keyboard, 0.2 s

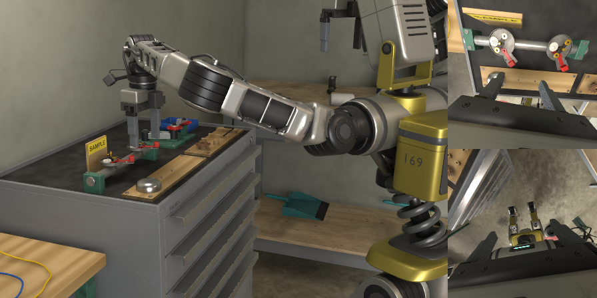R 308 154 1412, 0 100 0, 82 0 57, 110. L -184 350 1216, 0 100 0, 48 0 88, 72. Base. Camera 453, 0 30 95, 100 -1 0

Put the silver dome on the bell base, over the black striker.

L> d8 f2 s39 q8
